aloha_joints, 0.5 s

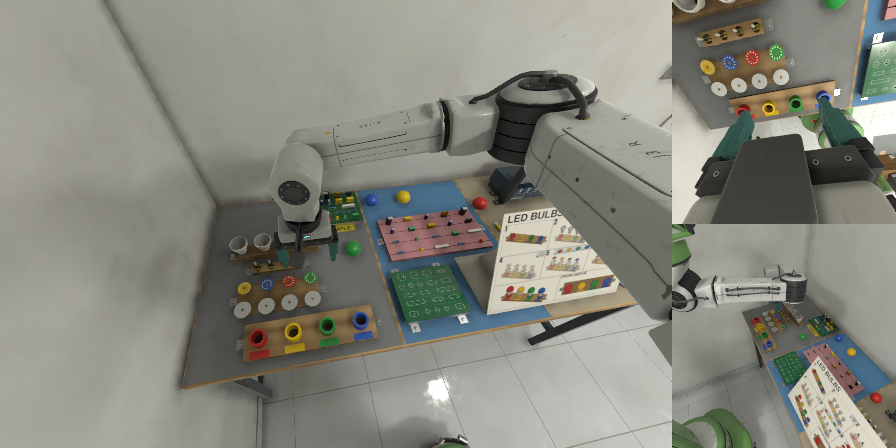R joints 45 85 -104 99 -97 77 -101, 777 43 231, 0 0 -100, -41 -91 0, 94. Torso joints 614. Base. Camera 506 152 691, 53 -35 -77, -55 -83 0
[0.785, 1.484, -1.814, 1.721, -1.695, 1.343, -1.758, 1.00, 0.614, 0.000, 0.000, 0.000]

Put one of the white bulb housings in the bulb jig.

[0.784, 1.484, -1.814, 1.720, -1.695, 1.343, -1.757, 1.00, 0.614, 0.068, -0.062, 0.000]
